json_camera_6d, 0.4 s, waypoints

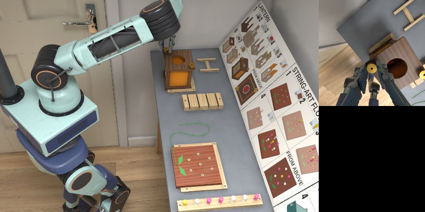R 29 -252 1425, -3 66 75, 96 23 -16, 24. Base. Camera 1061, 3 -66 -75
{"arm": {"position": [0.029, -0.252, 1.425], "rotation": [0.278, -0.714, 0.642, 0.960, 0.226, -0.164], "gripper": 0.024}, "base": [0.000, 0.000, 0.000]}

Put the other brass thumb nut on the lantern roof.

{"arm": {"position": [0.029, -0.250, 1.426], "rotation": [0.278, -0.714, 0.642, 0.960, 0.226, -0.164], "gripper": 0.018}, "base": [0.000, 0.000, 0.000]}
